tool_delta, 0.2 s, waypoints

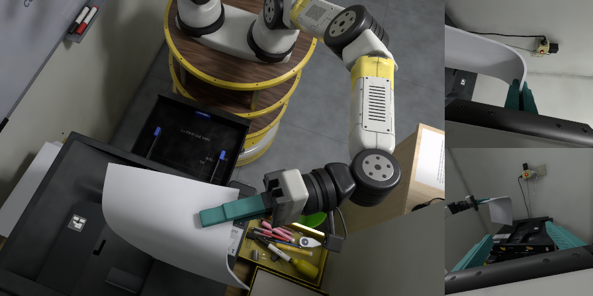R -204 571 664, 0 12 -99, -100 4 0, 110. L 9 532 98, -97 7 -25, -11 -98 15, 4. Camera 1204, 5 93 37, 100 -6 0

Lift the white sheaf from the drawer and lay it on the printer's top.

R500500500500500500500 L500501500499500500496
